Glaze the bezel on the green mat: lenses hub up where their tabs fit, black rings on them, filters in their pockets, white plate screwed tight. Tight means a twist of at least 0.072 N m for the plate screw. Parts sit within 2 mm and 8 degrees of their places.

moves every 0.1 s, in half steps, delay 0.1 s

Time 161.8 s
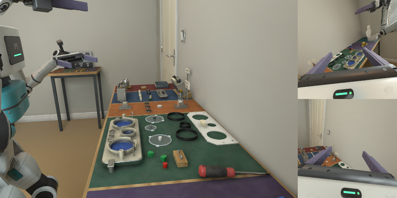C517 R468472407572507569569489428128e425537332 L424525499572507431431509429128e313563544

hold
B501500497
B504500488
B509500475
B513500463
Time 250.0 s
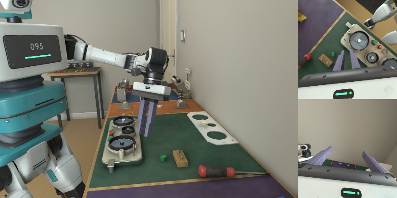C517 R455472332600507506506489401128e374537302 L501578405482596480422499563021e486525484

L569512458510516488500
L547514473504508492500
L526512487502502494500
L510506496500500496500
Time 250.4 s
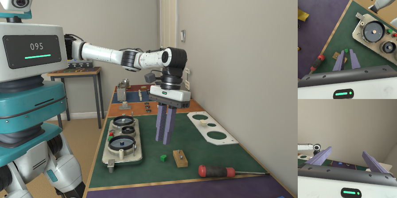C517 R455472332600507506506489401128e374537302 L513580397486598488430499571021e485521469

hold
hold
hold
hold
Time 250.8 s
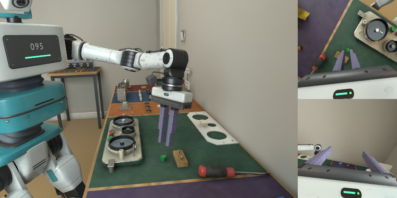C517 R455472332600507506506489401128e374537303 L514581397487598488430500571021e485521470

L500512502500498500507
L498526502
L496538502500498500500
L496542500
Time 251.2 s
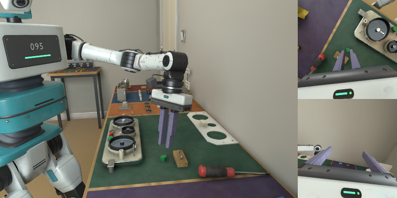C517 R455472332600507506507489401128e374537303 L514583397487598488429500570021e484523470

L496538498500498500500e496512504
L496530498
L496522498
L496516498
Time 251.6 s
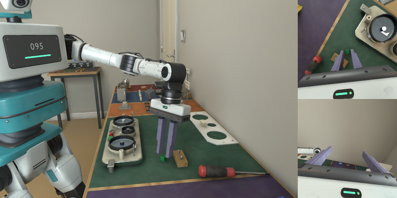C517 R455472332600507506506489401128e374537303 L513592397487598488428500570028e483526470

hold
hold
L502500500
hold
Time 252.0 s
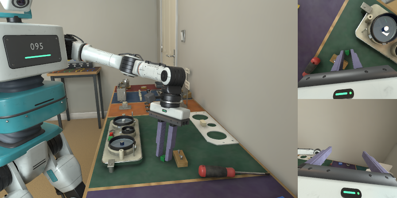C517 R455472332600507506506489401128e374537303 L512594397487598488428500570028e483527470

L500500500500500500483
hold
hold
hold
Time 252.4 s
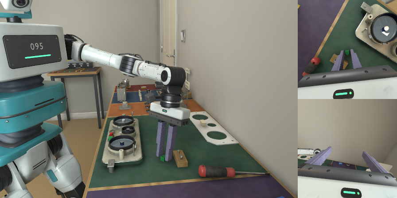C517 R455472332600507506507489401128e374537303 L513594397488598488428500570015e483527470

hold
L500500500500500500495
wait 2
L500484500500504498500
L500468502498512496500
L502464506496530492500
